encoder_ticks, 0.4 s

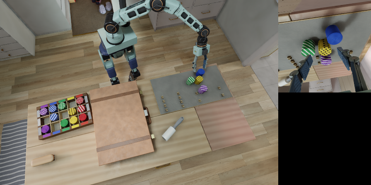R joints -61 54 -15 66 -19 46 69, 550 490 138, 49 -5 -87, 8 100 -1, 78. Torso joints 423. Base. Camera 888 -196 1116, -34 16 -93, 44 90 -1
1359,2665,1882,2801,1836,2571,2834,78,423,0,0,2048

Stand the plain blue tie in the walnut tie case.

1352,2758,1889,2667,1838,2606,2836,78,423,0,0,2048
